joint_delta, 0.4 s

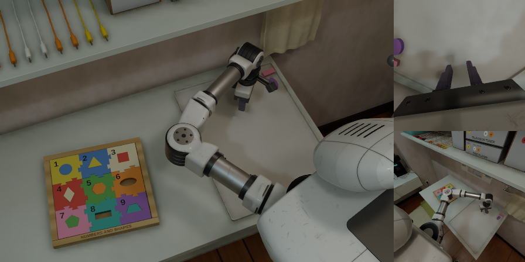R joints -25 94 89 100 86 90 70, 709 -216 67, 0 0 -100, -57 82 0, 34. Torso joints 542. Base. Camera -19 538 1426, 44 -34 -83, -60 -80 1

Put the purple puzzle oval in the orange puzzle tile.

R658492507353512496801500 B500500500
